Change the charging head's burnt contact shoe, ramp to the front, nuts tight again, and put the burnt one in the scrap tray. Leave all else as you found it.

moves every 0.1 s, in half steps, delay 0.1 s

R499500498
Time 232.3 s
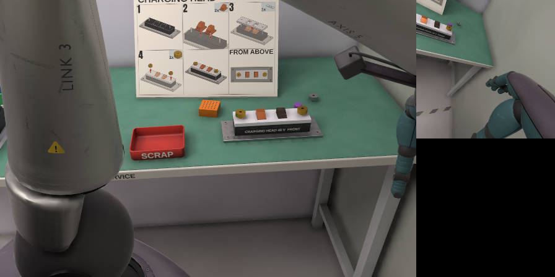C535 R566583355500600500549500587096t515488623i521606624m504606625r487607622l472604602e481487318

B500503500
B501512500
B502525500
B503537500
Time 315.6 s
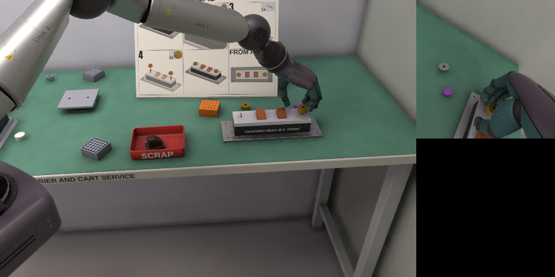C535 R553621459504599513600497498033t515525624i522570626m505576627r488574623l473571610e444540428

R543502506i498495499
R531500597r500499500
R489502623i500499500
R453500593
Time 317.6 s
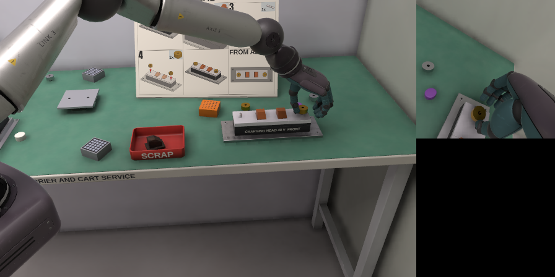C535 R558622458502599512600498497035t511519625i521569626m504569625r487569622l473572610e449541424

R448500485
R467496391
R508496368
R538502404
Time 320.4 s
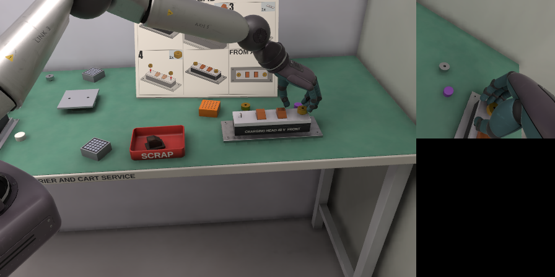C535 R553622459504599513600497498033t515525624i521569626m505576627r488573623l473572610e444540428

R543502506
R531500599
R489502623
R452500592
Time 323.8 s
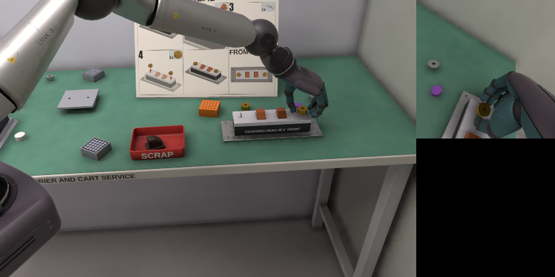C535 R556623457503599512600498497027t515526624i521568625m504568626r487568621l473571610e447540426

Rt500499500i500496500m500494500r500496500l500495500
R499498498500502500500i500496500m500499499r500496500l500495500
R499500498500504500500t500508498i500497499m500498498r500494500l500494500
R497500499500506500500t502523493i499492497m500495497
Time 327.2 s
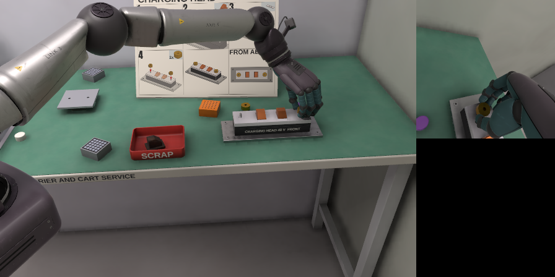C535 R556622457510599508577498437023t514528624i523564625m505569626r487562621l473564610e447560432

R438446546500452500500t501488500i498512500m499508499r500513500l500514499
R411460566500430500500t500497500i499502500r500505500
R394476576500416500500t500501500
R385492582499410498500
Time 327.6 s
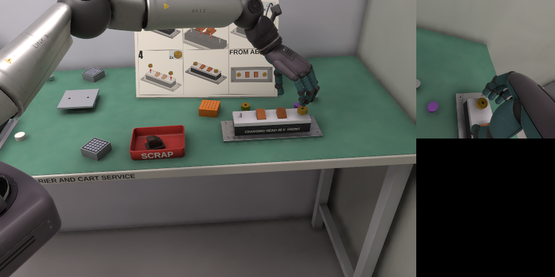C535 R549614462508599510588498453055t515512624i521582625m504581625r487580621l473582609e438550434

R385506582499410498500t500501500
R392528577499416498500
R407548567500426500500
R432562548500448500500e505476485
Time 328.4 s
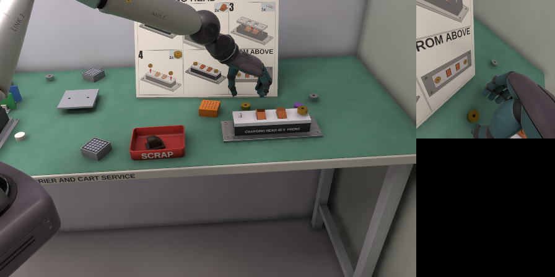C535 R522624482500599512597497522053t515513624i521581625m504581625r487581621l473583609e427532430

hold
hold
hold
R499514498t500505500i500495500m500495500r500495500l500494500
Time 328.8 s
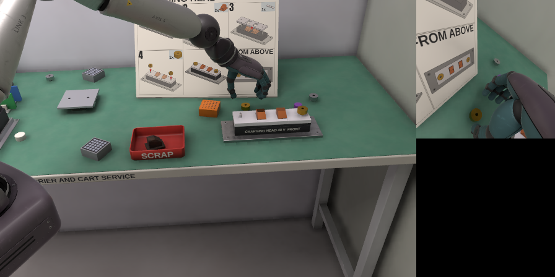C535 R522625482500599512597497523053t515513624i521581625m504581625r487581621l473583609e427532430

R499530498
R499544498t500505500i500495500m500495500r500495500l500494500
R499546498t500504500i500496500m500495500r500495500l500494500
R499538498t500503500i500496500m500495500r500495500l500494500
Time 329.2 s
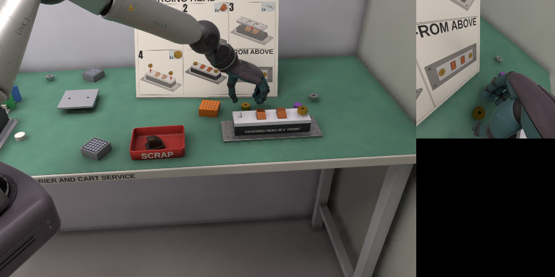C535 R522630482500599512597497523042t515518624i521575625m504575625r487575621l473576609e428534431

R499528498t500503500i500496500m500495500r500495500l500495500
R499516498t500503500i500496500m500495500r500495500l500495500
Rt500504500i500496500m500495500r500495500l500495500
Rt500504500i500496500m500495500r500495500l500495500
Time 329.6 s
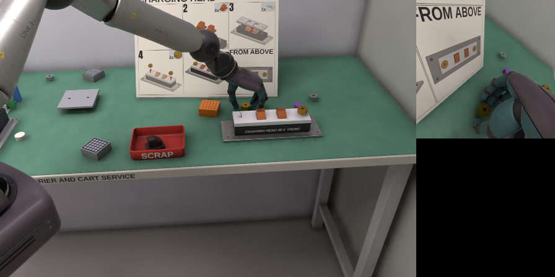C535 R522634482500599512597497523033t515522624i521570625m504569625r487569621l473569609e429537432

Rt500504500i500496500m500495500r500495500l500495500
Rt500504500i500496500m500495500r500495500l500495500
Rt500504500i500496500m500495500r500495500l500495500
Rt500504500i500496500m500495500r500495500l500495500
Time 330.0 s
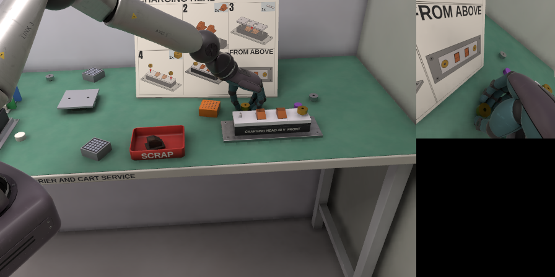C535 R522634482500599512597497523024t515526624i521566625m504564625r487563622l472563609e429537432

Rt499500500i500496500m500501500r500495500l500495500
Ri500496500r500495500l500495500
Ri500496500r500495500l500495500
R501496496t500503500i499500500m500499500r500499500l500501500
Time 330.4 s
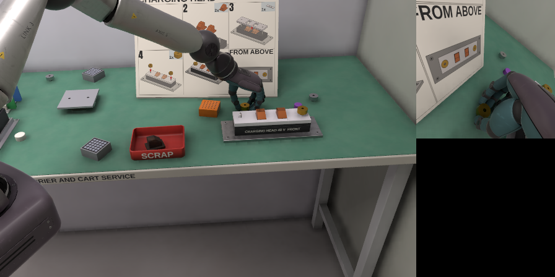C535 R522634482500599512597497523020t515527624i521561625m504563626r487557622l472557609e429537432

R501492496t501508499i499499499m500497499r500501500l500503500
R501478496
R499460496i500497499
R497430492t500507498i500495499m500497499
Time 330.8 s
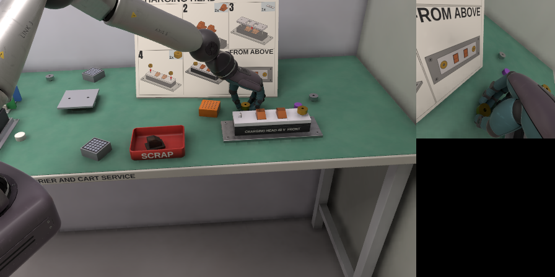C535 R522633482500599512597497523018t515529625i521562625m504563625r487556622l472558609e429537432

R494404479500504500500t500508498
R489396445500510500500m500496499
R481404407500516500500t500510498i500494499m501495499r500499500l500499500
R474438375500522500500i500494498
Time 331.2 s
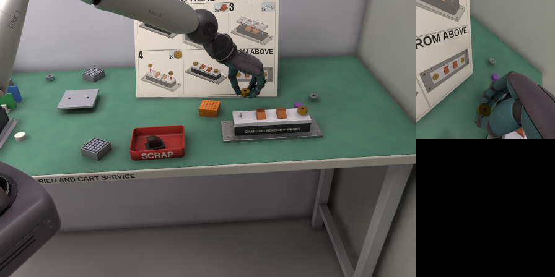C535 R521619478500599512598497520018t515529624i521561625m503563626r487556622l472558609e425529429

R472472363501526502500t500511497i500493498
R476510385501522502500t501513497m500494498
R484530421t501513496i499493498
R491530457500508500500
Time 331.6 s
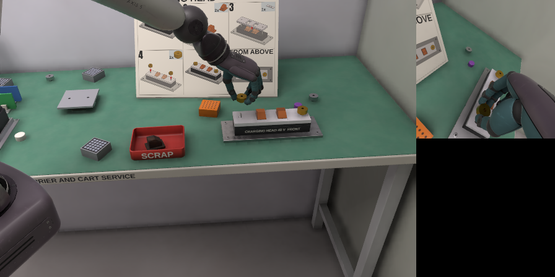C535 R517615459502599513600497508017t515529625i521560625m504562626r487555622l472557609e419518423

hold
hold
hold
hold
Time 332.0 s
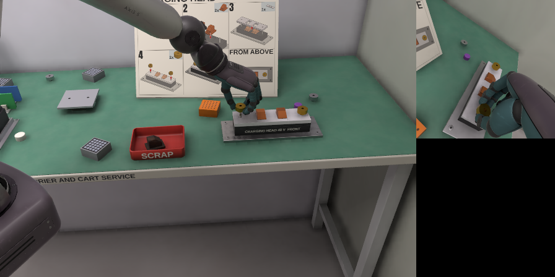C535 R517618455502599513600497506017t515530624i521560626m504562626r487555622l472557609e419518422

hold
R499502498496500499500
R500504500492500496500
R500506500490500495500
R500508500492500494500
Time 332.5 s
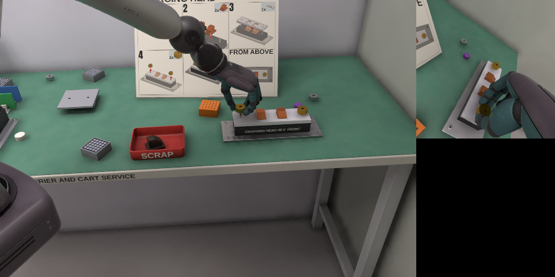C535 R517619455502599511600497506017t515530624i521560626m504562626r487555622l472557609e418519423

R500508500
R500510500
R501512497
R501512497
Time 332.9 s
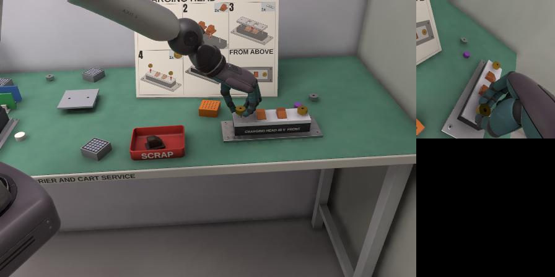C535 R517620455505600507600495506017t515530624i521560626m504562626r487555622l472557609e416522426

R501510497
hold
hold
hold
R499502498500498500500t500506499i500496499m500497499
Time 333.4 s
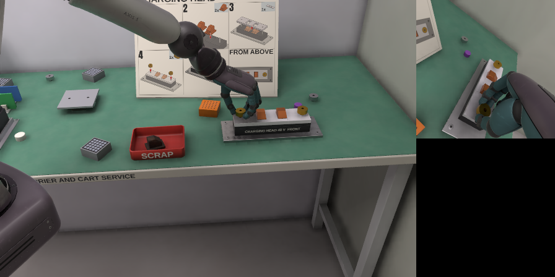C535 R517622455505600507600495506017t515530624i521560626m504562626r487555622l472557609e416523427

Rt500499500i500499500m500499500
Rt500498500i500502500m500502500r500502500l500502500
R501500502503500501500t500496500i500504500m500505500r500505500l500505500
R508498529506502504500t500495500i500509500m500508500r500511500l500510500
R514496557511502507500t500496500m500506499r500511500l500511500
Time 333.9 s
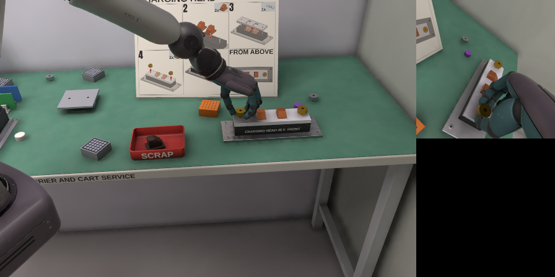C535 R517622455505600507600495507022t515527624i521562626m504564626r487557622l472559609e417522427

R488498566t500499500i500504500m500502499r500509500l500509500
R459498545t500501500r500504500
R457498462
R477498383
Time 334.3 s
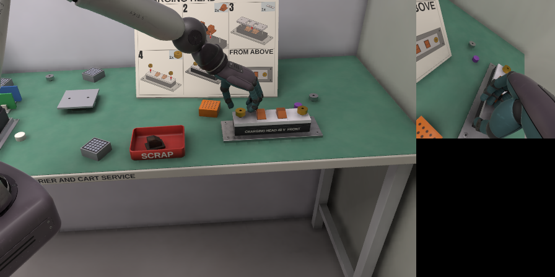C535 R517622463502599511600497505031t515523624i521569626m504570625r487569622l472570609e417525428

R523498369
R548502408r500492498
R544502510i499495499m500495499
R521500601e484570561
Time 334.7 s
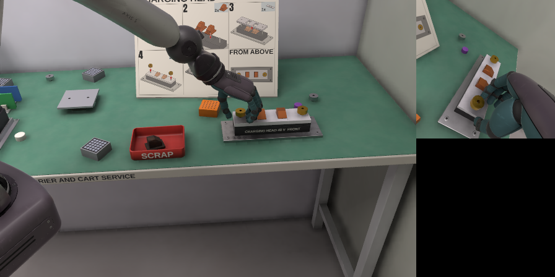C535 R516622449502599512600497506031t515524624i521571626m504570625r487569622l472571609e422516420

R480500622500500500500r500501500e442572570
R447498589
R451498482t502504500
R477496387t501501500
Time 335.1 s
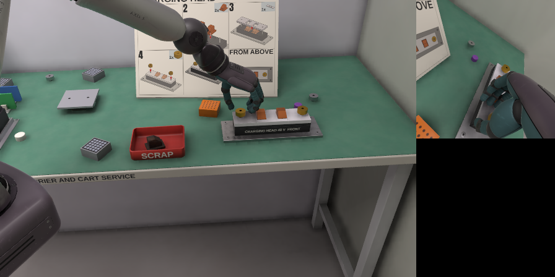C535 R516622464502599512600498506030t515524625i521569625m504568625r488569621l472571609e417524428

R521498369m500501500
R548502408r499492499
R544502510m500495499
R521500601m500499500r500499500
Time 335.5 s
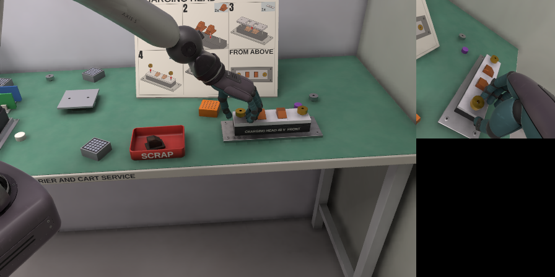C535 R516622449502599513600497506031t515525625i521571626m504570625r487570621l472571609e422516420

R478500623
R447498589t504504500
R452498479
R478496385
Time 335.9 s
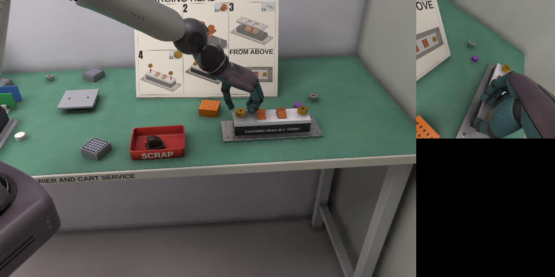C535 R516622464501599512600498506030t515524625i521569625m504569625r487569621l472571609e417524428

R521498369
R548502408
R543502512i499495499m500495499
R522500603m500499500
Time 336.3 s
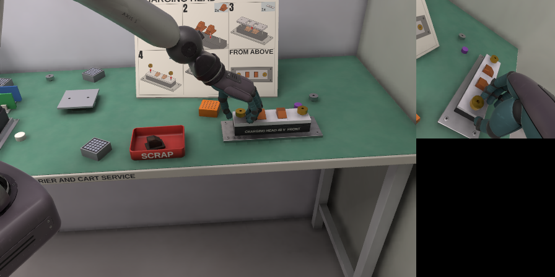C535 R516622449502599513600497506030t515525625i521570626m504570626r487569621l472571609e422516420

R478500623
R445498590
R450498480
R478496387
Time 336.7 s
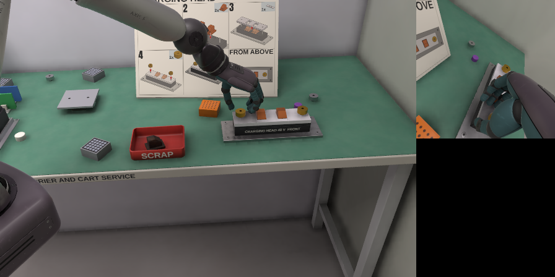C535 R516622464501599512600498506029t515524625i521569625m504569626r487569621l472571609e417524428

R521498369
R548502408r499492499
R542502510m500495498r500498500
R521498601
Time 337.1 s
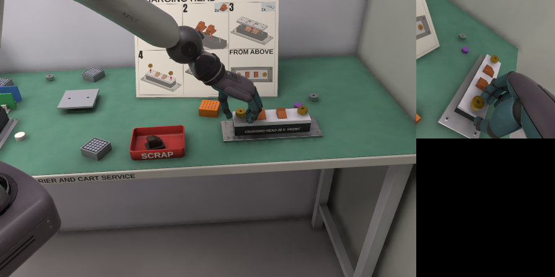C535 R516622449502599513600497506030t515525625i521570625m504570626r487569621l472571609e422516420

R480500622m500500499
R447498589m500501500
R452500479
R477496387
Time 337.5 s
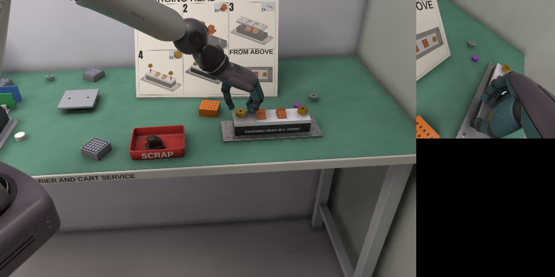C535 R516622464502599512600498506029t515524625i521569625m504569625r487569622l472571609e418524428

R521498369
R548500408
R542502510m499495499
R521500601
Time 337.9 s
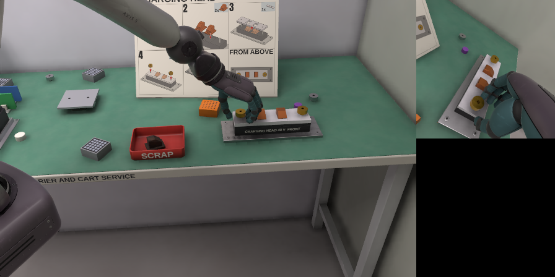C535 R516622449502599513600497506030t515525625i521570626m504570625r488569622l472571609e422515420

R478500623m500499500
R447498589
R452498479
R477498387
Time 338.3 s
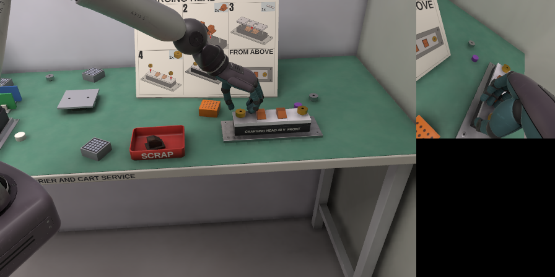C535 R516622464502599512600498506029t515524625i521569625m504568625r488569622l472571609e418524427

R521498369r500499500
R548502408r499492498
R542502510
R523498600r500500499
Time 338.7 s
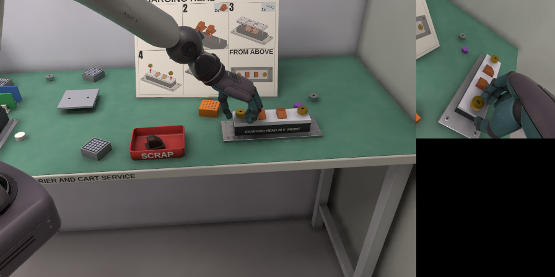C535 R516622449502599513600497506030t515525625i521570626m504569625r488569622l472571609e422515420

R478500623r500501500
R447498589
R450500480
R477498387
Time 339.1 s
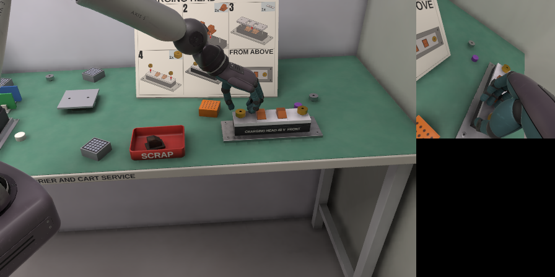C535 R516622464502599512600498506029t515524625i521569625m504569625r487569621l472571609e418524427

R523496369r500499500
R548500408r500491499
R544502510r500498500
R521500601
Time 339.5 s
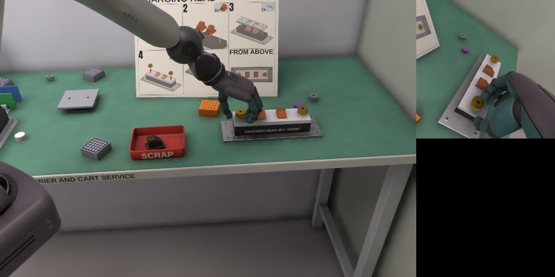C535 R516622449502599513600497506030t515525625i521570625m504569625r487570621l472571609e423515420

R478502623
R447498589
R452498479
R477496387
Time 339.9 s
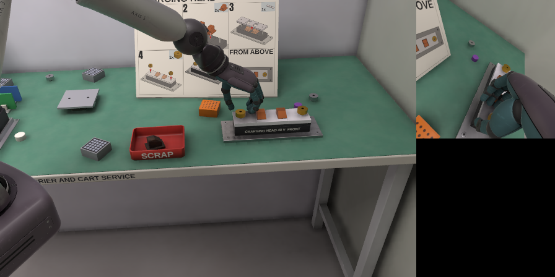C535 R517622462501599512600498506030t514523625i521569625m504568625r487569622l472571609e418524427

R521496369
R548502408r500492498
R544502510r500498500
R523500600
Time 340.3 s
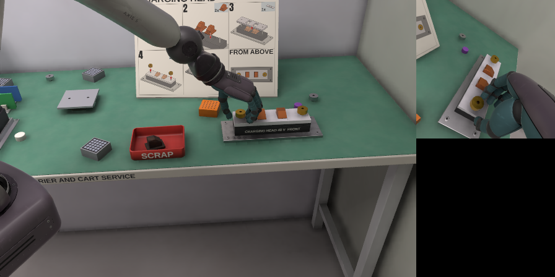C535 R516622449502599513600497506030t515525625i521570625m504569625r487569621l472571609e423515420

R478500623e442572570
R447498589e426544548
R451500482
R477496387
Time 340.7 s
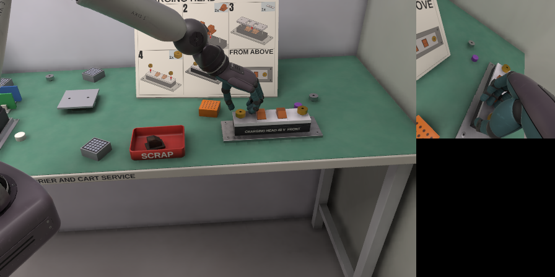C535 R516623464502599512600498506029t515524625i521569625m504568625r487569622l472571609e418524427

R521496369
R546500403r500492498
R532504471r500498499
R507502538
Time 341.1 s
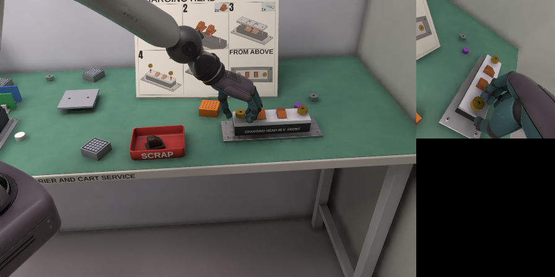C535 R516622449502599513600497506030t515525625i521570626m504569625r487569622l472571609e422515420

R489504551r500501500
hold
hold
hold
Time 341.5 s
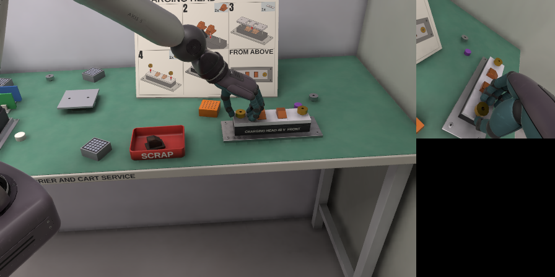C535 R517623455502599512600498506028t515525625i521569625m504569625r488569621l472571609e421519423

hold
Rt500506500i500496500m500495500r500496500l500495500
R501500496500502500500
Rt500506500i500495500m500495500r500495500l500495500
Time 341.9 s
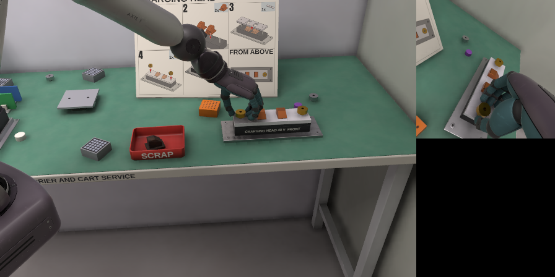C535 R517623455502599512600497505023t515528625i521567625m504566625r488568621l472569609e421519423

R501498496500504500500t500500499i500495500m499500500r500496500l500495500
Rt500503499i500499500m500499500r500494500l500495500
R499500498500504500500t501516495i500494498m500497498
R499500498500506500500t502526491i499489496m501494498
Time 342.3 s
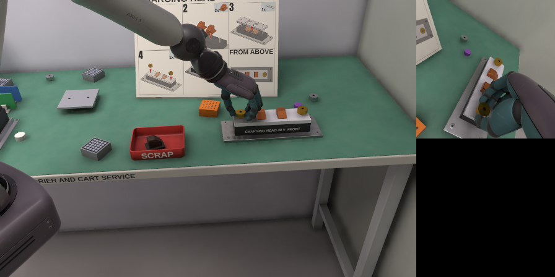C535 R517623455502599512600497504021t515529624i521564626m504564625r488561621l472563609e420520424

R501500497500512500500t502522493
R503498497500524500500t503524492i499488496m500493498
R501498497500536500500t504527489i499486495m500492497
R501498497500546500500t504530487i499484494
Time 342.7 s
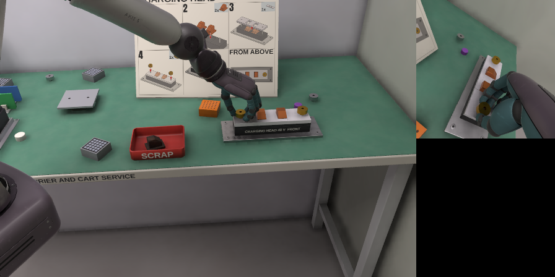C535 R516623455503599512600498496017t514531624i521564625m504564625r488559621l472562609e417522427

R501498497499554498500t506533485i499482493m501491496
R501498497499560498500
R502498495499560498500t509532486
R502498495500550500500t510532486m500489496
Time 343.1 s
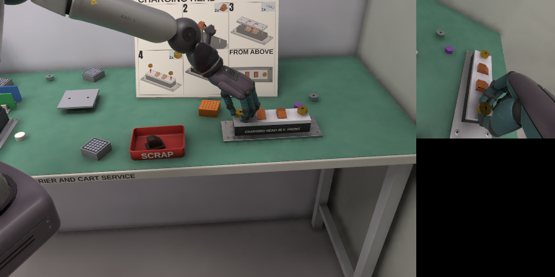C535 R516623455506599511595498469017t511533624i521563625m504565625r488559621l472562609e408535435

R502498493500538500500
R500498489500526500500t505530486i499485494m500487495
R500498489500522500500
R500498489500520500500
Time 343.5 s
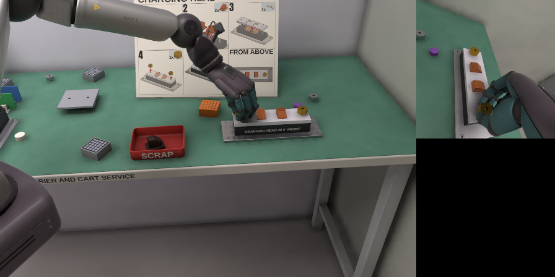C535 R517623456508599510587497451015t515534623i521562625m504566625r488559621l472562609e406544439

R500498489500518500500
hold
hold
R500498489498506501500
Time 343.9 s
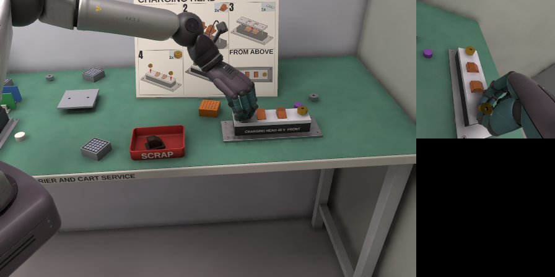C535 R517623456509599509584497445015t515534623i521562624m504566626r488559621l472562609e406547440

hold
hold
hold
R501498497500500500500
Rt507529487m501486494
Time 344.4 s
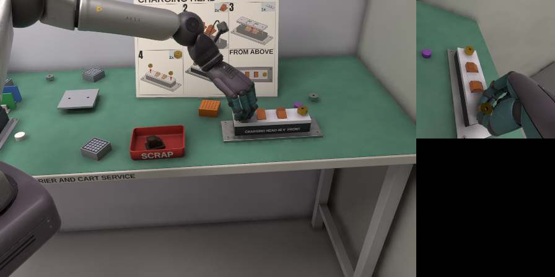C535 R517623456509599509583497444015t514534623i521562624m504566626r488559621l472562609e406547440

hold
R501498496
hold
Rt504518493i500491497m500491496
R501498496500500500500t500503499i500499499m500498499
Rt500498500i500502500m500502500r500502500l500502500
Rt500496500i499504500m500504500r500504500l500504500
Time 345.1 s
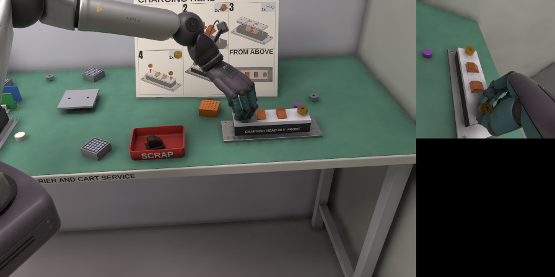C535 R517623456509599509583497444016t515534623i521562624m504567625r488559621l472562609e406548440

R499488496t500491500i500508501m500507500r500512500l500510500
R499466496t500476500i500523501m500518500r500518501l500520501
R500436489500506500500t500474501i500524501m500520500r500522501l498524500
R503406471500518500500t501482501i500516500m500513500r500516500l500517499
